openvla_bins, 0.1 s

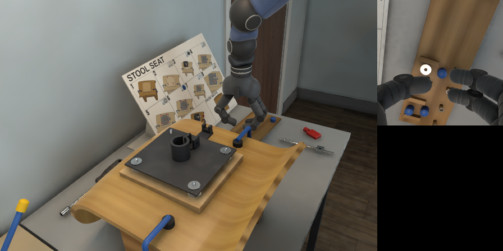R 163 0 1025, 7 84 54, 91 16 -37, 23, tips 0 -23 158, 15 22 160, -15 22 160. Base. Camera 625, -7 -84 -54

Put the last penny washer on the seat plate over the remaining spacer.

129 131 130 128 127 127 38 128 128 128 128 128 128 128 128 128 128 128 128
